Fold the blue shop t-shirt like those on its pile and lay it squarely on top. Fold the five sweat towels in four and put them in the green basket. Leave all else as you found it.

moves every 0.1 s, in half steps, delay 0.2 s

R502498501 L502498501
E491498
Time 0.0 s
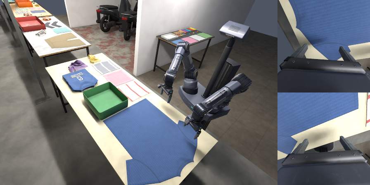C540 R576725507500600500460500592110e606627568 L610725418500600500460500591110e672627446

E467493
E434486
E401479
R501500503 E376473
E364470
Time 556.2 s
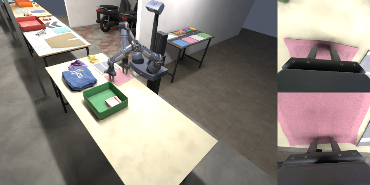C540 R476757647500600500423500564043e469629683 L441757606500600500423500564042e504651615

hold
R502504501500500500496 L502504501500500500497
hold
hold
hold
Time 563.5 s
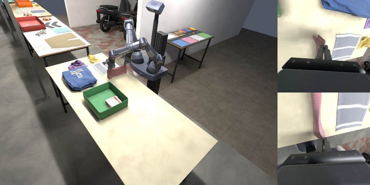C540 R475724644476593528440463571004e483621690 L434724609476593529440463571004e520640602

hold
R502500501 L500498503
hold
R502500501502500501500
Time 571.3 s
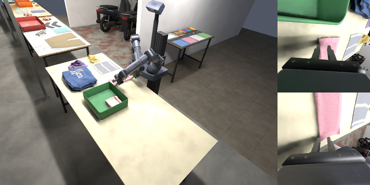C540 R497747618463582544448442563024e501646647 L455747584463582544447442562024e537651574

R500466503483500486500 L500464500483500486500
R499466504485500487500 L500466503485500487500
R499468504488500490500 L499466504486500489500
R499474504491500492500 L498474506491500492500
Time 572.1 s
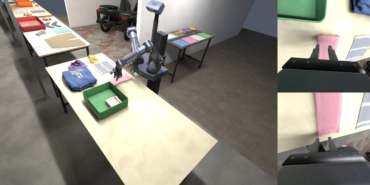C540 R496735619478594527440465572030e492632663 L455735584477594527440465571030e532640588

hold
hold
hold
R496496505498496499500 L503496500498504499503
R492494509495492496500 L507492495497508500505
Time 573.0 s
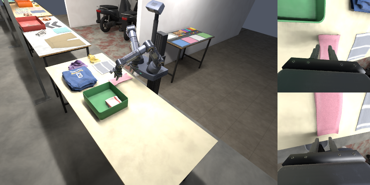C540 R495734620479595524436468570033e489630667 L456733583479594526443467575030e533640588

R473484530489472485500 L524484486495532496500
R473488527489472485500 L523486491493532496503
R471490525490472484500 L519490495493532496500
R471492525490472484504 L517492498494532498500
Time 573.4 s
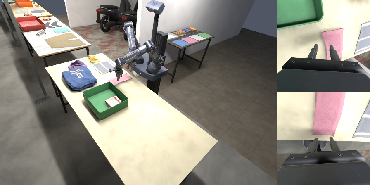C540 R489730626486598512420482557040e481625679 L460730580488596527461471587041e534640587

R474494522489472485500 L513496503494532501500
R475496524489470485500 L511498506495532506500
R477498522492468491500 L511500509495532509500
R475500518493466496503 L511500509495530509504
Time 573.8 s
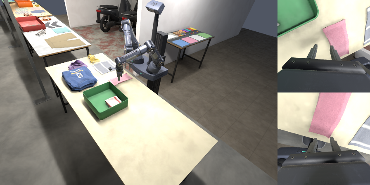C540 R483729631496600503408496540044e474623691 L464728579495597524483475595044e535639587

R476500514493466499500 L511502512497530510500
R473502514494466501500 L511502515495530512505
R470504514496466499500 L511504515495532512500
R469504513496468499500 L513504516495530512500
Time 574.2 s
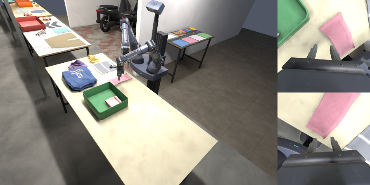C540 R477729634501600496401502517047e470623699 L466729581494597522507478597044e538638587

R470506511494468501500 L514506517497530510500
R471506510493466499503 L515504520495530512500
R470506509493466499500 L513506519495530512500
R470506509494466501505 L513506521495532512503
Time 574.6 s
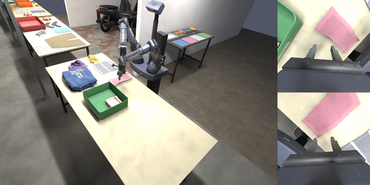C540 R471730637503600493400502492047e466624703 L468730584490597521531483594049e542637586

R472508506494466501500 L513506519497530510500
R473508504494466498500 L512506520497530510504
R475510502494466498500 L512508520497530510500
R477510499494466501500 L512508520495532512500
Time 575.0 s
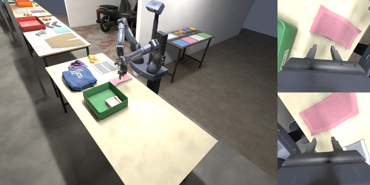C540 R465731638505599490405502470052e463626707 L470731587487597520550489586049e546635586

R483510496494466501500 L510508516495530512500
R485510490493468499504e467522502 L508512519497528510504
R483524476489478494500e458532491 L506524534499518507500
R483540460486490491506e452540476 L502538548501508506500
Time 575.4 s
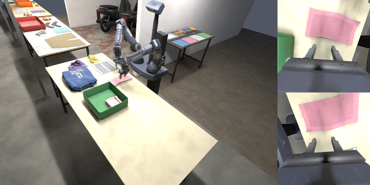C540 R459734638510599487417501444052e458629708 L473734591483596521571497571053e549635585

R492550450486498491500 L495546553502502504500
R502548447489500491500 L491548552503500503500
R508538455492500494500 L490540541
R507524469494500498500 L493526528502500501500
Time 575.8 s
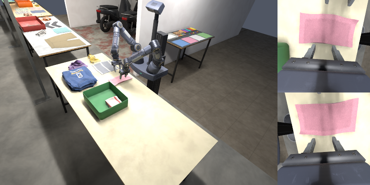C540 R456742630516597481423500436058e448637703 L473741600481596522577500564057e546637584

R507510485496500499500 L497512516
R504502495
hold
hold
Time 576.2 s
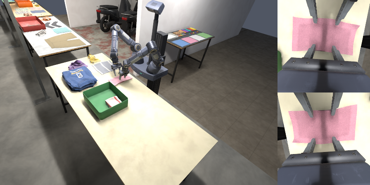C540 R457748623520595477424500436058e444642697 L471747606480595524577500564057e540639584

hold
hold
L501498498
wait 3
R502502501 L502504501
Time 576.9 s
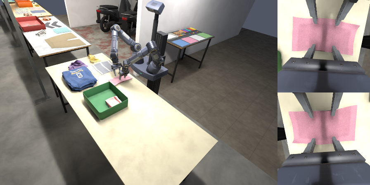C540 R458748622520595476423500436058e444643697 L471748606480595524577500564057e540639584

R501506498 L502508501
R501510498 L502512501
R502514501 L502514501
R502516501 L500514503
R503516500 L500516503
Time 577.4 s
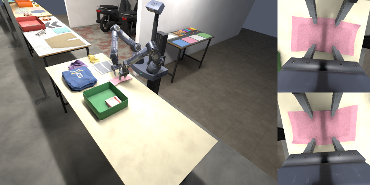C540 R458749622520595476424500436058e444643696 L471749606480595524577500564057e539640584

R501516498 L499516502
R502516501 L500518500
R500516500 L502516501
R503514500 L502514501
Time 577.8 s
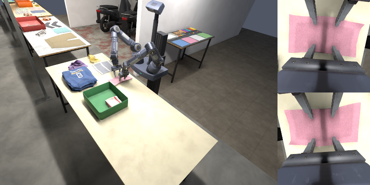C540 R458753622520595476423500436058e443645695 L471753607480595524577500564057e537642583

R503512500 L500512503
R502510501 L500510503
L502508501
hold
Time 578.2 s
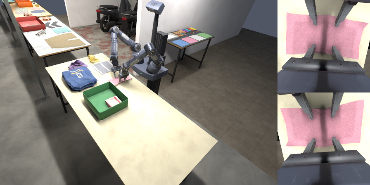C540 R458756622520595476423500436057e442647693 L470756607480595524577500564056e535643582

hold
R502506501500500500496 L502506501500500500497
hold
hold
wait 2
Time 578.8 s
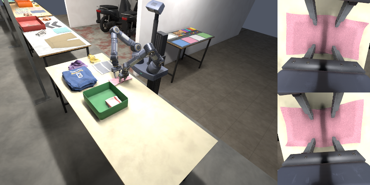C540 R458756622520595476423500436057e442647693 L470756607480595524577500564055e535644582

hold
R502506501500500500495 L502506501500500500496
hold
hold
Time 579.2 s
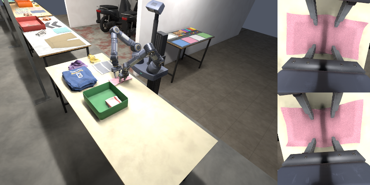C540 R458756622520595476423500436054e442647693 L470756607480595524577500564054e535644582

hold
R502506501500500500497 L502506501500500500495
R502506501500500500497
hold
hold
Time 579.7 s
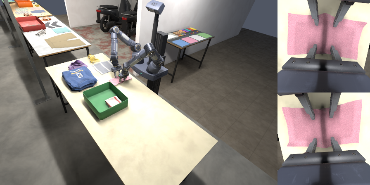C540 R458756622520595476423500436047e442647693 L470756607480595524577500564047e535644582

R502506501500500500495 L502506501500500500496
hold
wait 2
R503506503502500501496 L502506501500500500495
hold
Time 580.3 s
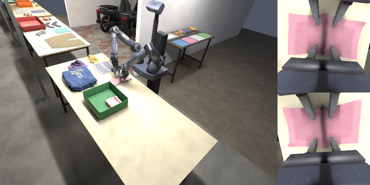C540 R458756622520595476423500436043e442647693 L470756607480595524577500564044e535644582

hold
hold
R502506501501500498496 L503506500498500499496
hold
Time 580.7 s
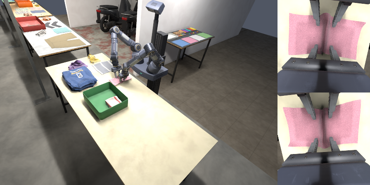C540 R458756622519595476423500436039e442647693 L470756607480595524577500564039e535644582

R502506501500500500500
hold
R503506503500500500496 L502506501500500500496
hold
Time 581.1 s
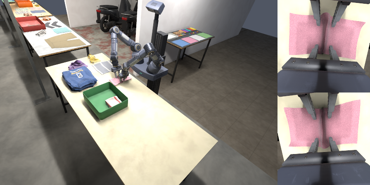C540 R458756622520595476423500436035e442647693 L470756607480595523577500564036e535644582

hold
hold
R500506503500500500496 L503506500500500500495
hold
hold
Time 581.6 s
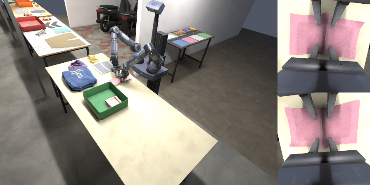C540 R458756622520595476423500436032e442647693 L470756607480595523577500564033e535644582

R503506503
R503506503500500500496 L503506503500500500495
hold
hold
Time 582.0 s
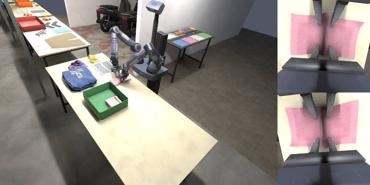C540 R458756622520595476423500436025e442647693 L470756607480595524577500564026e535644582

hold
R500506503502500501495 L502506501500500500495
hold
hold
hold
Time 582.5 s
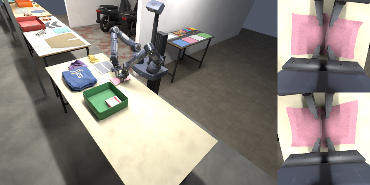C540 R458756622520595476423500436021e442647693 L470756607480595524577500564022e535644582

R502506501501500498496 L503506500500500497495
hold
R502506501500500500500 L502506501500500500500
hold
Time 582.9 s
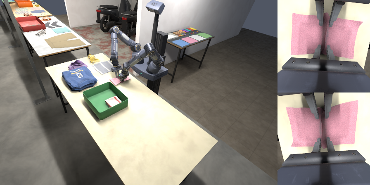C540 R458756622520595476423500436019e442647693 L470756607480595524577500564019e535644582

R502506501500500500494 L502506501500500500494
hold
hold
hold
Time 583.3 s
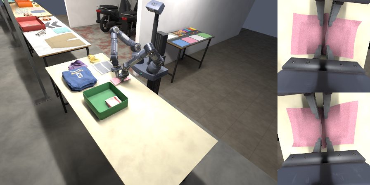C540 R458756622520595476423500436015e442647693 L470756607480595524577500564015e535644582

R502506501500500500494 L503506500500500500495
L503506500500500500504
hold
L501506498500500500508
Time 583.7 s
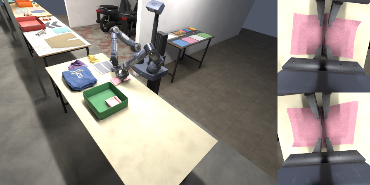C540 R458756622520595476423500436014e442647693 L470756607480595524577500564013e535644582

L500506500500500500504
R502506501500500500490
hold
R500506503500500500497
R500506503500500500494 L503506500500500500490
L503506500500500500494
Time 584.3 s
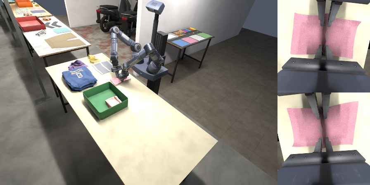C540 R458756622520595476423500436011e442647693 L470756607480595524577500564011e535644582

R503506503502500501494 L503506500498500499495
R503506503502500501494 L503506500498500499495
R500506503500500500494 L503506500500500500495
R500506503500500500494
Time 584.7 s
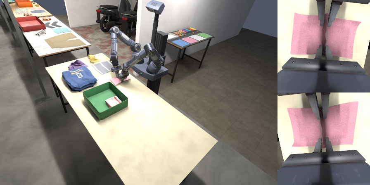C540 R458756622520595476423500436011e442647693 L470756607480595524577500564009e535644582

R502506501500500500494
hold
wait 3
R500500503 L501502498
R500494503 L501496498
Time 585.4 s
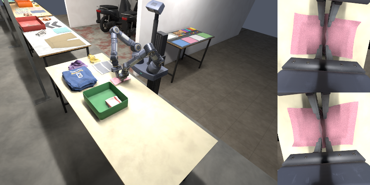C540 R458756622520595476423500436011e441647693 L470756607480595524577500564009e535644582

R503484503 L503486500
R503472503 L504474501
R502464501 L504464501
R502458501 L502458501
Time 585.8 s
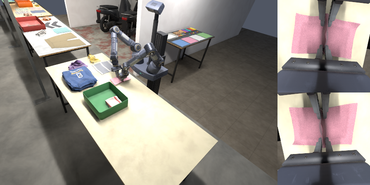C540 R458754622520595476423500436011e442646694 L470754607480595524577500564007e536643582

R502458501 L500458500
R500456503 L500456500
R502458501 L502458501
R502458501 L502458501
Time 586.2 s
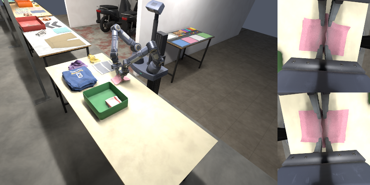C540 R458745622520595476423500436010e445642698 L470745607480595524577500564006e540639584

R502458501 L502458501
R500456500 L502458501
R499456502 L502456501
R502458501 L502458501
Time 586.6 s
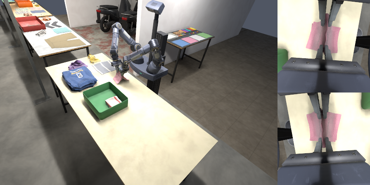C540 R458737622520595476423500436010e447638701 L470737607480595524577500564006e545635586

R502458501 L503456500
R502458501 L503458500
R502462501 L502462501
R502466501 L502468501
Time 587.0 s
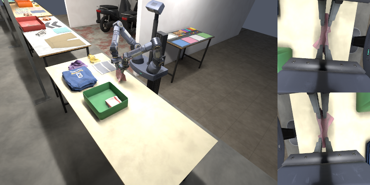C540 R458727622520595476423500436010e450635705 L470727607480595524577500564006e549632588

R502476501 L500476500
R502484501 L502486501
L503492500
hold
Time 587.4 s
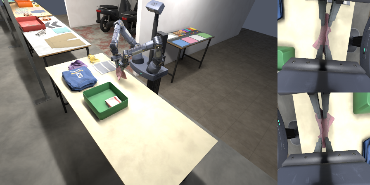C540 R458721622520595476423500436010e453633707 L470721607480595524577500564006e552630590

hold
hold
L502500501
hold
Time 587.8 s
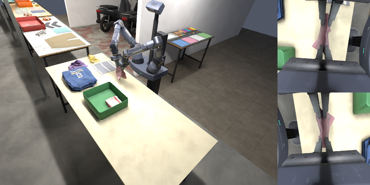C540 R458721622520595476423500436010e453633707 L470721607480595524577500564006e552630590

hold
hold
hold
hold
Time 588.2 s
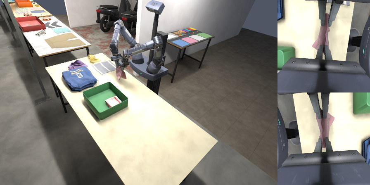C540 R458721622520595476423500436010e453633707 L470721607480595524577500564006e552630590

hold
hold
hold
R500492500 L502494501
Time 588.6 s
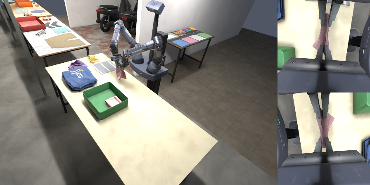C540 R458721622520595476423500436010e453633707 L470721607480595524577500564006e552630590

R500480500e498484499 L502480501e497480503
R502464501e498466499 L502462501e497462503
R500450503e500456500 L502450501e500454500
R500446503e502456501 L502448501e502456501
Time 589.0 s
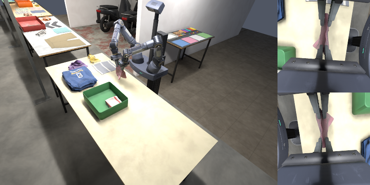C540 R458718622520595476423500436010e453632707 L470718607480595524577500564006e552629591

R502450501e502458501 L502450501e502458501
R502458501e498460499 L503458500e498460499
R502458501e498460499 L503460500e498460499
R502460501e498460499 L502460501e498460499
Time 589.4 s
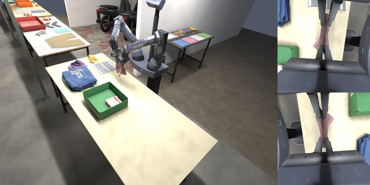C540 R458708622520595476423500436010e453622708 L470708607480595524577500564006e553619591

R502462501e497460497 L502462501e497462497
R502470501e494462495 L502470501e494462495
hold
hold
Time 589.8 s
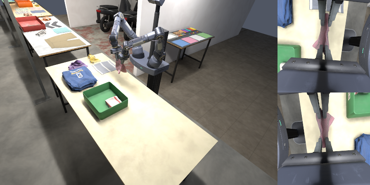C540 R458699622520595476423500436010e453613708 L470699607480595524577500564006e553610591

hold
hold
hold
hold
